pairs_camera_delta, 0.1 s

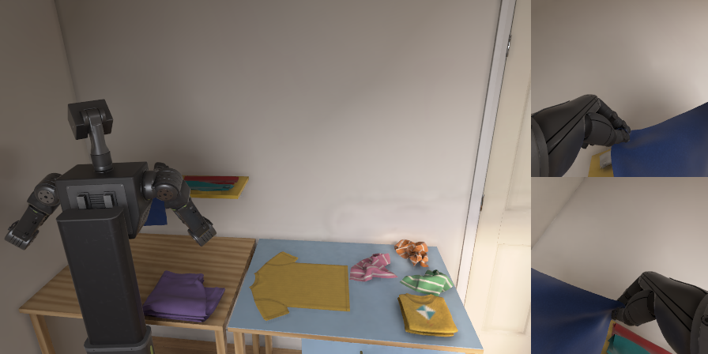R -509 -14 1822, -24 36 90, 7 -92 39, 0, tips 9 35 105, 15 41 105, 3 40 106, -11 38 102, -24 40 92. L -748 -16 1860, 74 31 60, -7 92 -39, 0, tips 13 -34 106, 20 -40 105, 6 -39 106, -8 -36 47, -18 -35 43. Base. Camera 1906, -5 -93 -36

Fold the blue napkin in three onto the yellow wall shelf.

R: position x=+0 y=-2 z=+0 rotation rx=+0.2 ry=+0.0 rz=+0.0 thumb thumb_x=+5 thumb_y=+17 thumb_z=-7 index index_x=+2 index_y=-11 index_z=-5 middle middle_x=+1 middle_y=-6 middle_z=-4 ring ring_x=+0 ring_y=+0 ring_z=+0 little little_x=+0 little_y=+0 little_z=+0 | L: position x=+0 y=-2 z=+0 thumb thumb_x=+1 thumb_y=-19 thumb_z=-8 index index_x=-2 index_y=+6 index_z=-3 middle middle_x=-2 middle_y=+8 middle_z=-4 ring ring_x=+0 ring_y=+0 ring_z=+0 little little_x=+1 little_y=+1 little_z=+1 | base forward=+0 left=+0 turn_left=+0.0
